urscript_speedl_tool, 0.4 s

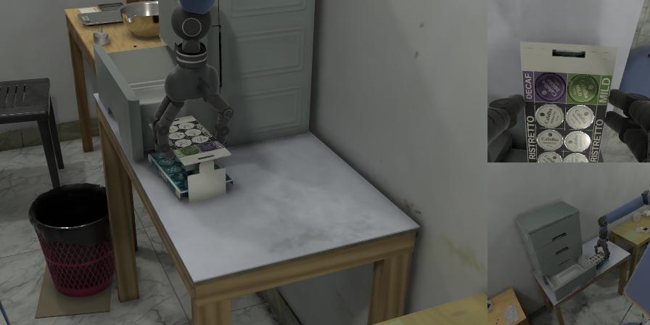R -108 604 1250, -3 100 7, -90 0 -44, 100, tips 0 -65 176, 15 57 178, -15 57 178. Base. Camera 695, 0 46 89, 100 0 0

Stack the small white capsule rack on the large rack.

speedl(in_tool([0.004, 0.001, 0.021, -0.01, 0.01, -0.01]), a=5)
rq_move(113)
set_thumb([0.000, 0.000, 0.000])
set_index([0.000, 0.000, 0.000])
set_middle([0.000, 0.000, 0.000])
set_base([0.000, 0.000, 0.000])
